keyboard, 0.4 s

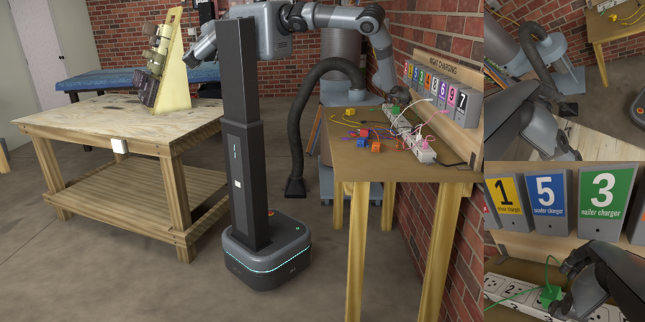R 750 468 1727, 13 77 62, 99 -3 -17, 47, tips 17 15 124, 26 78 125, 6 78 125, -13 40 66. L -136 276 2243, -14 98 -16, -93 -18 -31, 71, tips 17 13 122, 29 -104 124, 6 -44 75, -13 -40 67. Base. Camera 1438, -3 39 92, 100 8 0

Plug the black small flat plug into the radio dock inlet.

R> a24 r17 w5
